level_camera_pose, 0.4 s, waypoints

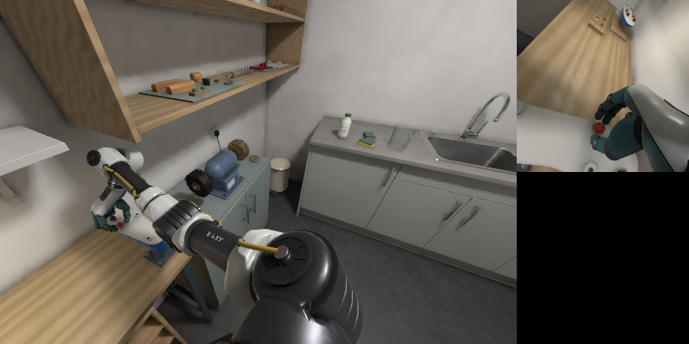R -466 509 389, 0 100 -1, -61 -1 -79, 22, tips 15 28 124, 24 65 125, 7 65 125, -10 40 66, -21 39 60. Base. Camera 1535, 0 60 80, 100 -1 0
R383627347500600499439499421022t500500500i500500500m500500500r500500500l500500500 B500500500

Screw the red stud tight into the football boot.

R383627347500600499433499426012t500502500i500493500m500491500
